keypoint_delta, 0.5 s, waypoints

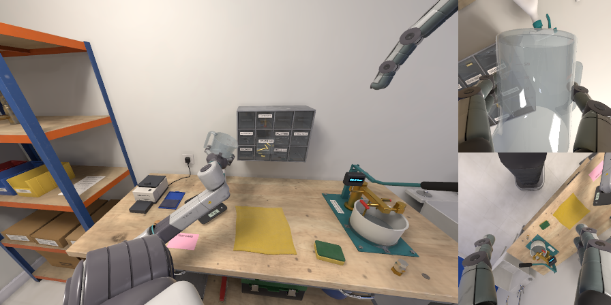R 274 2 197, 0 100 0, -62 0 79, 126, tips 0 -75 146, 12 74 147, -12 74 147. L -53 315 691, 9 7 99, -89 -45 11, 104, tips 0 62 146, 12 -58 148, -12 -59 147. Camera 658, -1 42 91, 100 3 0

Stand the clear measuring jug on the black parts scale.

R500500500500501500500500500 L384676506574568509557466455t500481502i500515502m500514502
